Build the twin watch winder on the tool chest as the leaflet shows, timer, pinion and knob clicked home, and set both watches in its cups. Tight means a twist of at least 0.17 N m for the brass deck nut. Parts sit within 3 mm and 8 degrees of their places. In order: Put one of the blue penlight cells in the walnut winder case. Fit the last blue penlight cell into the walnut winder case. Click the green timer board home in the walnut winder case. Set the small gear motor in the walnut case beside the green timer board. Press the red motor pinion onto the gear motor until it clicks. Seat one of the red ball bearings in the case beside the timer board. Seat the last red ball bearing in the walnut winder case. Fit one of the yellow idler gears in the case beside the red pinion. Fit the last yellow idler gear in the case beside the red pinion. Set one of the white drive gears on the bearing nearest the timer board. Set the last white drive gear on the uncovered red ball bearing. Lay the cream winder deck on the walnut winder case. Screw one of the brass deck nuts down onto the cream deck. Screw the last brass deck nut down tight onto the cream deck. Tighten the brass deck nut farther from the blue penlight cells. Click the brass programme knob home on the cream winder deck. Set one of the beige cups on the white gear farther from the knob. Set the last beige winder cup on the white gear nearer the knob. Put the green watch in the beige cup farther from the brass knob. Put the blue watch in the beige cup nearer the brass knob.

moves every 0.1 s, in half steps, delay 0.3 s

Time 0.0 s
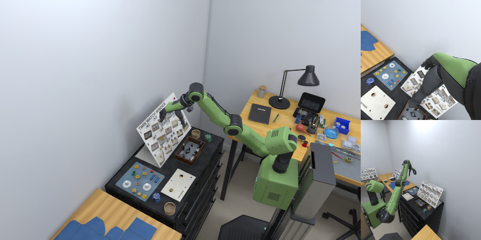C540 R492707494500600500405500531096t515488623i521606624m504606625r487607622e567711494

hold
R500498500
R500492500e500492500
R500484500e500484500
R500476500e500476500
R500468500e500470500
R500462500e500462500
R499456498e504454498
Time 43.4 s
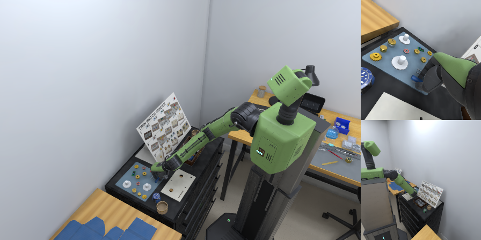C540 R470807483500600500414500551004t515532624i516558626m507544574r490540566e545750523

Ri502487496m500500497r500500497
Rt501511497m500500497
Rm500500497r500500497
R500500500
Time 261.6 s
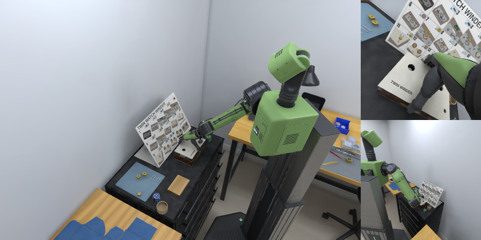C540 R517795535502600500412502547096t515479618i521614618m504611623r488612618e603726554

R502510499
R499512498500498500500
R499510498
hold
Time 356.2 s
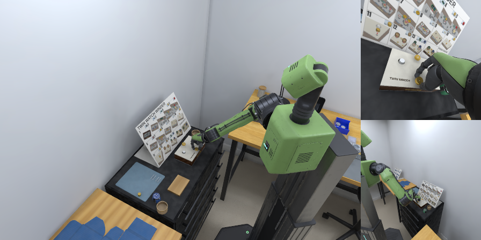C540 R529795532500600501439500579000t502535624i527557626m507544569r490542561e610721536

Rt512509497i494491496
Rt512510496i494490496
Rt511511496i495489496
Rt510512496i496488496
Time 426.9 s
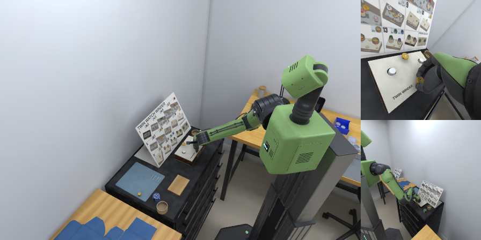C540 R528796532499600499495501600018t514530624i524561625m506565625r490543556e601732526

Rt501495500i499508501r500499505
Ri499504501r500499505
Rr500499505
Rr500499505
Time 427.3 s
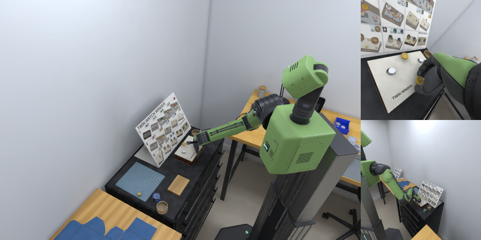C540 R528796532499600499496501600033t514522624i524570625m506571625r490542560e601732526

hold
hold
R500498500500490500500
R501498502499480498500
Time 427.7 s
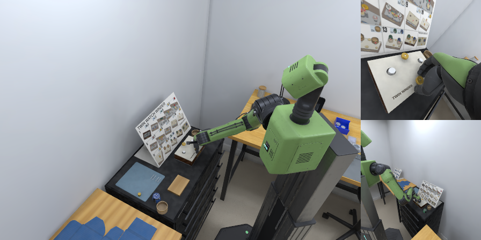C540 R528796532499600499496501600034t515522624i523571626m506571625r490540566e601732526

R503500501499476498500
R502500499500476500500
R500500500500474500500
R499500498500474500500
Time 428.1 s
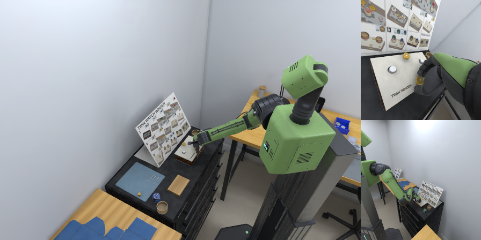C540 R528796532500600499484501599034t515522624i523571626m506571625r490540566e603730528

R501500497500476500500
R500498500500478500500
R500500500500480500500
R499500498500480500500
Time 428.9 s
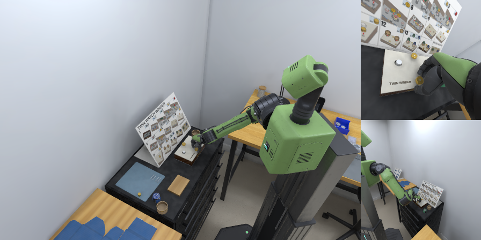C540 R529796532500600500452500587034t515522624i523571626m506571625r490540566e608723534

hold
hold
Rt500503501i500495500m500496500
Rt500504501i500494500m500495500
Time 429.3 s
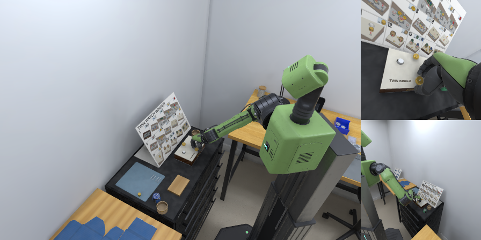C540 R529796532500600500447500585034t515522624i523571626m506571625r490540566e608722535

Rt500504500i500494500
Rt500506500i500494500m500495500
Rt500506500i500494500m500495500
Ri500494500m500495500
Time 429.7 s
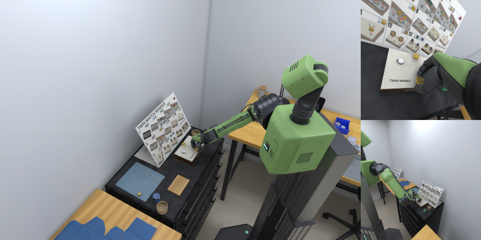C540 R529796532500600500447500585025t515526625i523566626m506567625r490540566e608722535

Rt500501500i500498500m500499500
Rt501511496i499494497m500495497r500500499
Rt503523491i498488495m500490495r500500497
Rt504531487i497484494m500486493
Rt503529488r500500497
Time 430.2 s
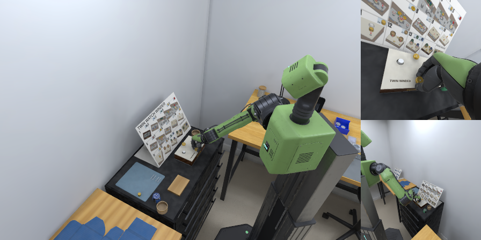C540 R528796532500600500447500585017t515530624i524561625m506563625r490540565e608722535

Rt503529488m499486494r500500497
hold
Rr500500497
hold
Ri498485494r500501497
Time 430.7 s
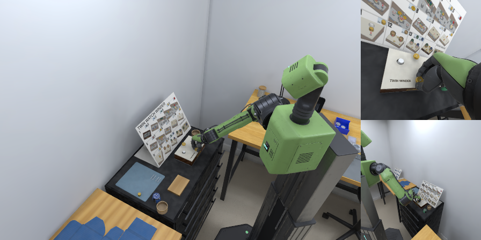C540 R529796532500600500447500585015t515531624i524560625m507562625r490541562e608722535

hold
hold
R500498500500510500500r500501498
R500498500500520500500
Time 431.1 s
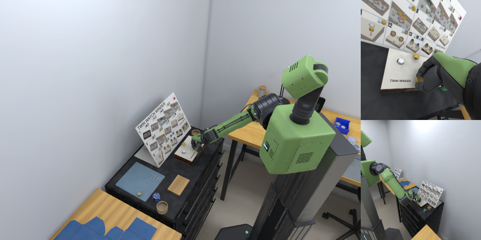C540 R528796532500600500447500585015t515531624i524560625m506562625r490541558e608722535

R500498500500524500500
R502498499500524500500
R502498499500524500500
R503500501500524500500
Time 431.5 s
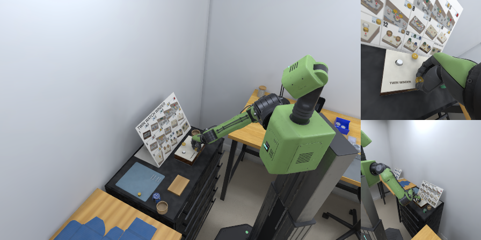C540 R528796532500600499457500590014t514531624i525559625m506562625r490542556e607725533

R503498501500524500500
R503498501500522500500t508529488i497488495r500501500
R503498501500520500500
R504498500500520500500t511530488m499485493
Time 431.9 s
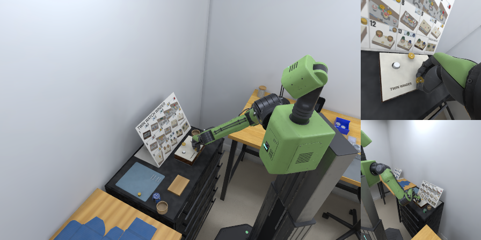C540 R528796532500600499473501596014t511531624i525558625m506563625r490542556e604728530

R504498500500520500500
R503498501502522499500
R503500501502522499500
R502500499502520499500t513530488i496487495
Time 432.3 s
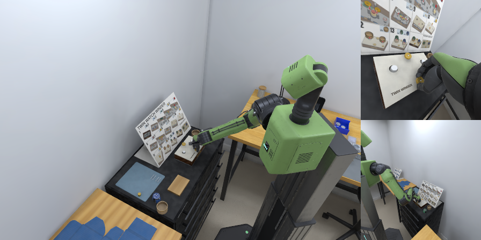C540 R528796532499600499487501599014t510532624i525558625m505563625r490543556e602730527

R504498498500512500500
R504500500
hold
hold
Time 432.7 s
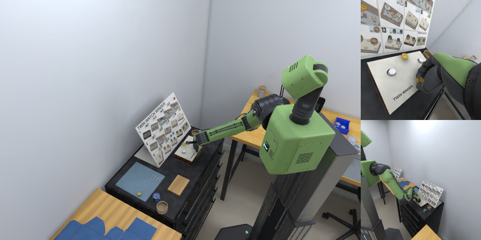C540 R528796532499600499499501600014t513532624i524558625m505563625r490543556e600733525

R502498499500500500500
hold
hold
hold
R502500499500500500500
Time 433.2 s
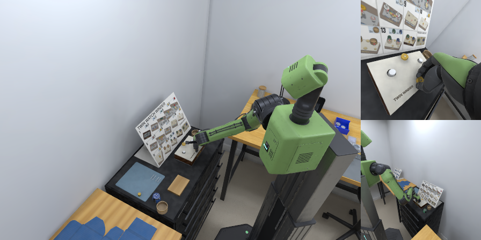C540 R528796532499600499499501600014t513532624i524558625m505563625r490543556e600733525

hold
R502498499
hold
Rt510528488
Rt505514496i499494498m500493497
Rt500499500i500501500m500500501
Rt500498500i500502500m500502500
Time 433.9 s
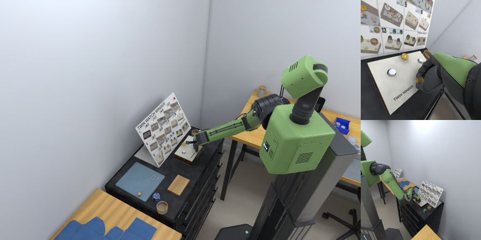C540 R528796532499600499498501600014t513532624i524559625m505563625r490543556e600732525

Rt500497500i500503500m500503500
Rt501497500i500503500m500503499
Rt501492500i500510500m500508500r500499503
Rt501493500i499511500m501505500r500499505
Rt501496500i500507500r500499505
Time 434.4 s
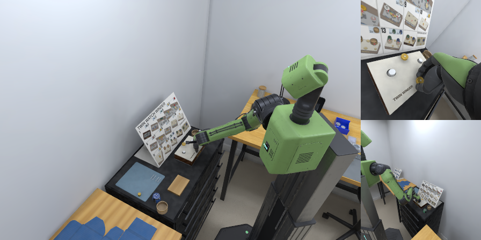C540 R528796532499600499498501600020t513529624i524562625m505566625r490543556e600732525

Rt501499500i500502500m501500500r500499505
Rr500499505
Rr500498504
hold
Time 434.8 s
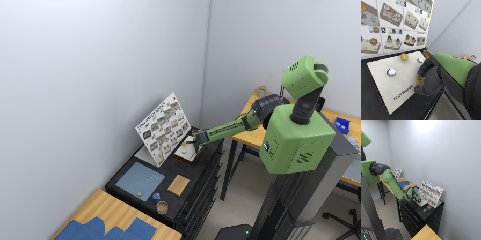C540 R528796532499600499498501600034t514522624i524572625m506572625r490542561e600732525

hold
R503500501499492498500r500500501
R503500501499480498500
R503500501500474500500
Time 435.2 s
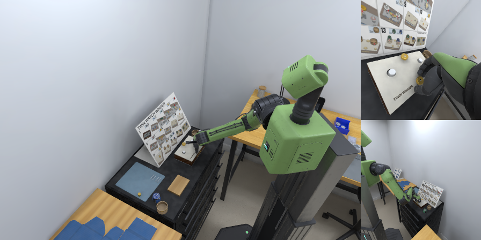C540 R528796532499600499498501600034t514522624i524571625m506572625r490540565e600732525

R502500499500472500500
R501500497500472500500
R500500500500474500500
R499500498500476500500
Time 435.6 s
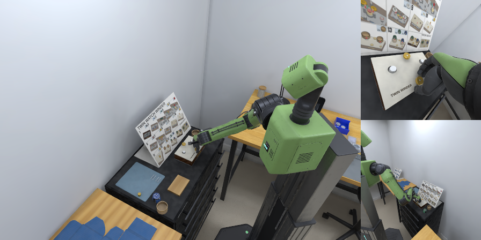C540 R528796532500600499484501599034t514522624i524571625m506571625r490540566e602731527

R499500498500476500500
R500500500500478500500
R500500500501478502500
R502500499500476500500
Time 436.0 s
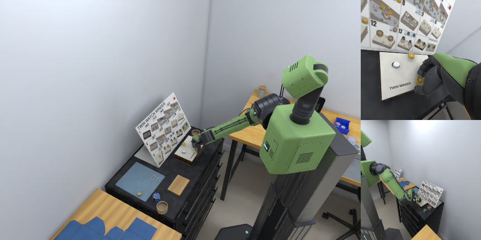C540 R528796532500600499463501593034t514522624i524571625m506571625r490540566e606726531

R501500497500478500500
R499500498500488500500
hold
R500500500
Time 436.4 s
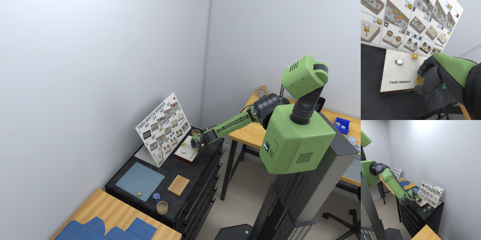C540 R529796532500600500450500587034t514522624i524571625m506571625r490540566e608723534

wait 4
R500500500500498500500
hold
hold
Rt501504500i500496500m500496500
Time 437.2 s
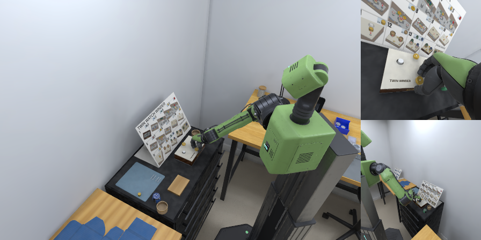C540 R529796532500600500447500585034t514522624i524571625m506571625r490540566e608722535

Rt501505500m500495500
Ri500495500m500495500
Rt500504500i500495500m500495500
Rt500503500i500495500m500495500
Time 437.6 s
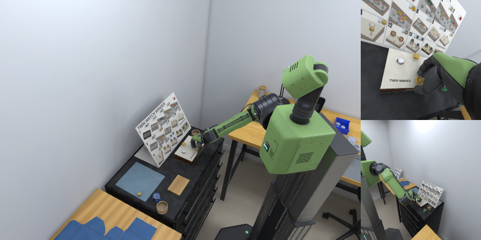C540 R529796532500600500447500585031t515524624i524569625m506570625r490540566e608722535

Rt500503500i500495500m500495500
Rt500504500i500495500m500495500
Rt500499500i500495500m500500499
Rt501510497i499495498m500495497r500500499
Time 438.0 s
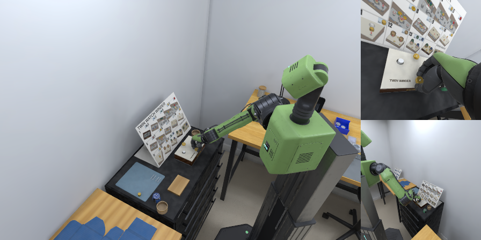C540 R529796532500600500447500585020t515528624i524563625m506564626r490540566e608722535

Rt502522493i498491496m500489495r500500497
Rt502526490i497489495m500487494
Rt502520493i498491497m500490496r500500497
R500498500t501520493m499489496r500500497
Ri498490497r500500497
Rr500500497
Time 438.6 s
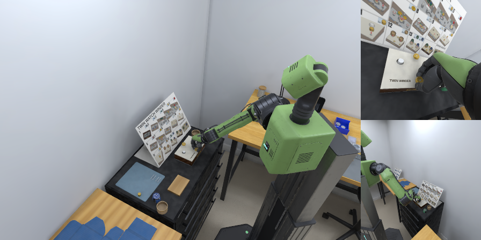C540 R529796532500600500447500585015t516531624i524561625m507562625r490540564e608722535

hold
Rr500501497
hold
Rt502522492r500501498
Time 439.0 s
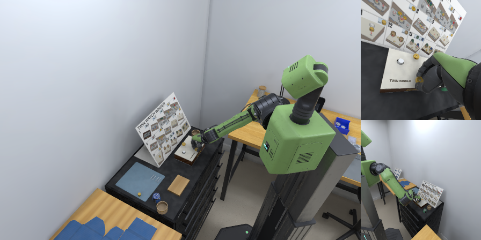C540 R528796532500600500446500584015t515531624i523561625m506561625r490540560e608722535

R500498500500502500500t502526490i498488495m500487494r500501498
R500498500500510500500t503529488i498486494m500486493
R500500500500520500500i498486495r500501499
R502498499500524500500i498487495r500501499
R502498499500526500500
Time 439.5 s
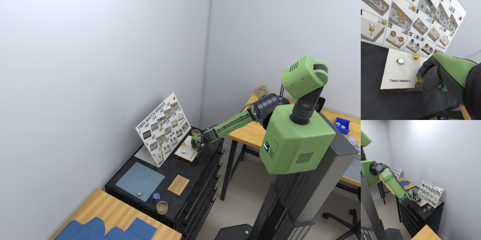C540 R528796532500600500447500585015t515531624i523560625m506561625r490542557e608722535

R500500500500526500500
R502500499500524500500
R502498499500522500500
R503498501500522500500
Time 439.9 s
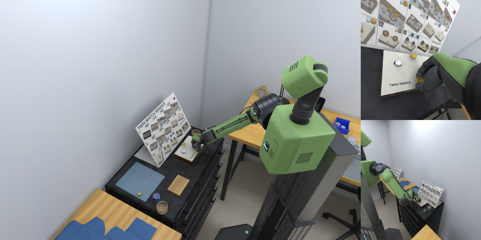C540 R528796532500600499463501593015t513531624i524559625m506562625r490543555e606727531

R503498501500522500500t509529488m499483492
R504498500500520500500
R504498500500520500500
R504498498500520500500t512530488i497489496
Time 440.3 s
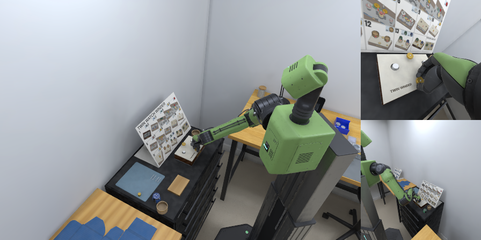C540 R528796532500600499476501597014t510531624i524558624m507563625r490543555e604729529

R504500498502522499500
R504500498502520499500
R504500498500512500500t514530487m497483492
hold
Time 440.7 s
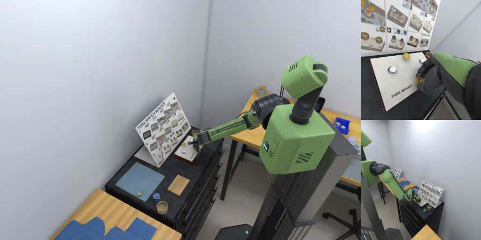C540 R528796533499600499490501600015t510531624i524558625m508563625r490543555e602731527

hold
R502500499t507516496i498494498m500492497
Rt495500500i500499500m502500500
Rt495498500i500501500m502502500
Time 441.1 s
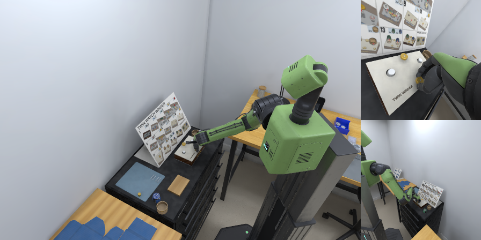C540 R528796533499600500499500600014t511531624i524559625m506562625r490543555e600732525

Rt496497500i500503500m501502500
R504500498t498497499i500504499m500503499
Rt500493500i500509500m500507500r500499503
Rt503494500i500510500r500498506
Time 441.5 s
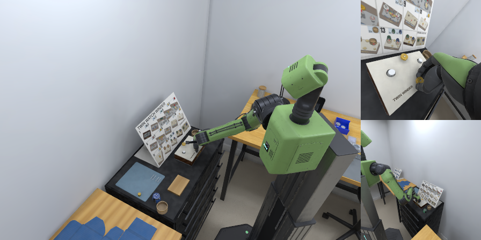C540 R528796533499600500499500600018t512529624i524560625m507564626r490543555e600732525

Rm499504500r500498508
Rt503499500i499503500
Rr500499504
Ri500499500r500500503
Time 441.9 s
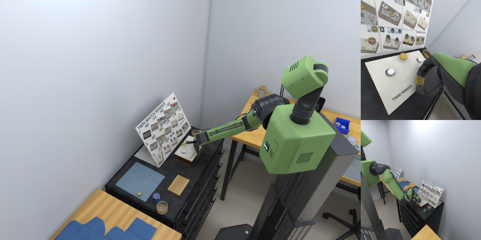C540 R529796532499600500499500600033t512523624i524570625m507571626r490541559e600732525

Rr500500502
Rt501500500
hold
hold
Rt500499500i500501500m500501500
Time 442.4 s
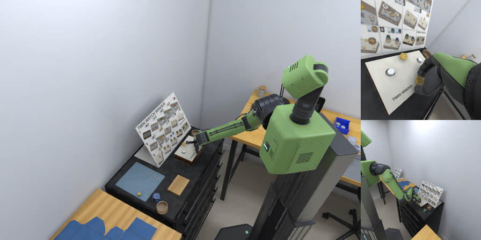C540 R529796532499600500499500600034t515522624i524571625m506571625r490540566e600732525

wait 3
R500494500502500499500
R500484500502498499500
R499476498504496500500
R499472498504496500500
R502476499
R500488500503498501500
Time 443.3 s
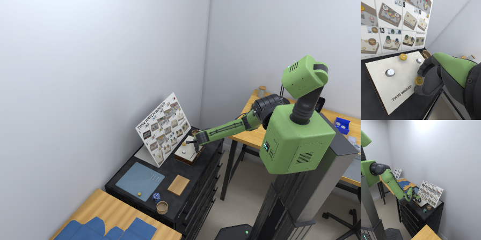C540 R529795532500600500499500600036t515521624i524572625m506572625r490540566e600732526

R500498500
hold
hold
R477498512502498499500t500502500i499499500m500499500
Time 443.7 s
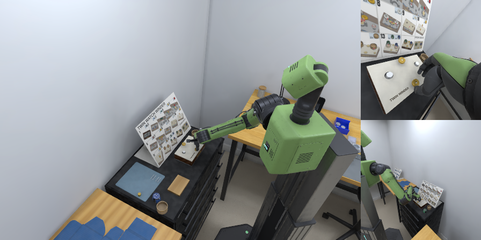C540 R529790533499600503496497600036t515521624i524572625m506572625r490540566e600730528

R450498526504496498500t501507499i499497500m500497499r500500499
R425496539504494498500t500502500i500499500m500499500r500500501
R417498545502494499500t500499500
R430506539500496500500t500497501r500500501
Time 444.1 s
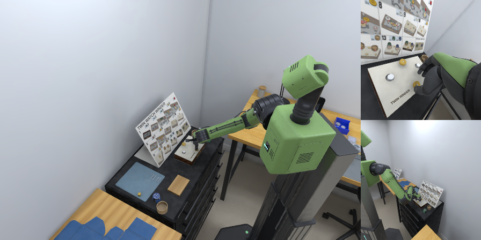C540 R524790535500600504495496600033t515523624i523571625m506571625r490540566e596731527

R453516527498498501500
R480512513498498501500
R495502504
hold
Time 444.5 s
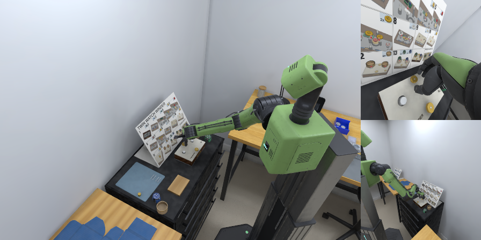C540 R509792543500600504492496600033t515523624i524571625m506571625r490540566e585732525

hold
hold
hold
R500508500
